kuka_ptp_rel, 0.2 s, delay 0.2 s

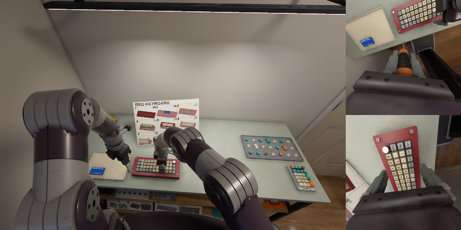R joints -36 55 37 54 0 35 -53, 443 85 940, -1 -1 -100, -100 2 0, 88. L joints 12 8 36 109 0 27 138, 366 255 1113, 0 0 -100, -49 -87 0, 30. Torso joints 891. Base. Head 4 45. Camera 24 7 1769, 70 4 -71, 6 -100 0

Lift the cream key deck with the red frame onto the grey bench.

R: PTP_REL {A1 -1.66, A2 5.53, A3 -3.31, A4 -4.71, A5 0.12, A6 2.24, A7 1.33}
L: PTP_REL {A1 -0.08, A2 -0.02, A3 0.00, A4 0.02, A5 -0.04, A6 -0.01, A7 0.12}
L: GRIP(0.0)
